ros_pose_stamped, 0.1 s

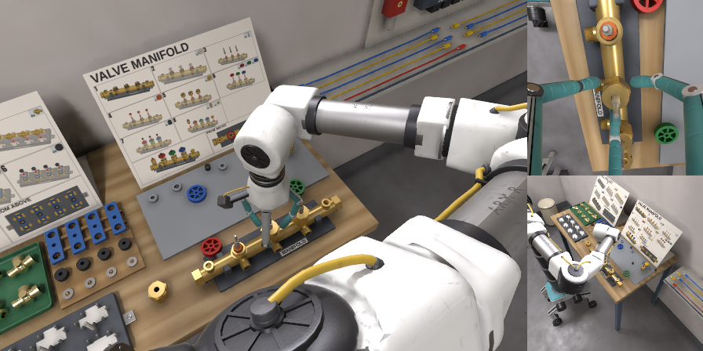R 348 -323 70, 0 0 -100, 88 -48 0, 46, tips 0 -29 199, 26 15 200, -26 15 199. Base. Camera 10 -193 769, 55 -20 -81, -38 -92 -3
pose: {position: {x: 0.3480, y: -0.3233, z: 0.0698}, orientation: {x: 0.860, y: 0.511, z: 0.000, w: 0.002}}
gripper: {position: 0.0464}
thumb: {thumb_x: 0.0000, thumb_y: -0.0294, thumb_z: 0.1994}
index: {index_x: 0.0258, index_y: 0.0150, index_z: 0.1995}
middle: {middle_x: -0.0256, middle_y: 0.0146, middle_z: 0.1992}
base: {forward: 0.0000, left: 0.0000, turn_left: 0.000}

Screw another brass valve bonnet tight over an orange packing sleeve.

pose: {position: {x: 0.3486, y: -0.3231, z: 0.0695}, orientation: {x: 0.751, y: 0.661, z: 0.000, w: 0.001}}
gripper: {position: 0.0367}
thumb: {thumb_x: 0.0000, thumb_y: -0.0246, thumb_z: 0.1994}
index: {index_x: 0.0219, index_y: 0.0121, index_z: 0.1995}
middle: {middle_x: -0.0216, middle_y: 0.0126, middle_z: 0.1992}
base: {forward: 0.0000, left: 0.0001, turn_left: 0.000}
